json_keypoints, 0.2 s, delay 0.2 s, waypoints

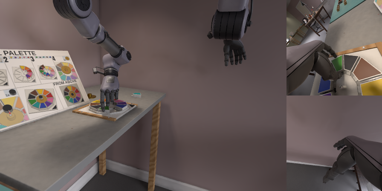R 505 -191 241, 0 -17 -99, 98 -22 4, 96, tips 15 -12 123, 26 105 124, 5 106 125, -16 106 122, -40 102 103. L 15 233 36, -1 -2 -100, 82 58 -2, 33, tips 14 -12 124, 23 -76 126, 5 -45 63, -12 -43 56, -28 -40 51. Base. Camera -530 -287 286, 83 50 -25, 53 -85 5
{"right": {"points": [505.0, -171.1, 359.4, 448.5, -178.4, 239.0, 561.6, -203.7, 243.2], "thumb": [15.0, -12.1, 123.1], "index": [25.9, 105.4, 124.4], "middle": [5.0, 106.3, 125.3], "ring": [-16.1, 106.2, 121.7], "little": [-39.7, 102.0, 103.2]}, "left": {"points": [15.7, 235.4, 155.5, 36.7, 248.7, 35.1, -6.9, 217.8, 35.9], "thumb": [14.0, -12.0, 124.0], "index": [23.1, -75.9, 126.0], "middle": [5.0, -44.9, 62.6], "ring": [-11.8, -43.1, 55.6], "little": [-27.7, -39.8, 50.7]}, "base": [0.0, 0.0, 0.000]}

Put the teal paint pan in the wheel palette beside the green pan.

{"right": {"points": [504.9, -171.1, 359.5, 448.3, -178.4, 239.0, 561.4, -203.7, 243.3]}, "left": {"points": [15.3, 235.6, 179.4, 41.6, 252.7, 58.9, -12.7, 214.1, 59.9], "thumb": [15.0, -3.0, 124.0], "index": [24.1, -87.8, 125.0], "middle": [5.0, -43.9, 68.6], "ring": [-11.8, -40.1, 61.6], "little": [-27.7, -38.8, 54.7]}, "base": [0.1, 0.2, 0.000]}
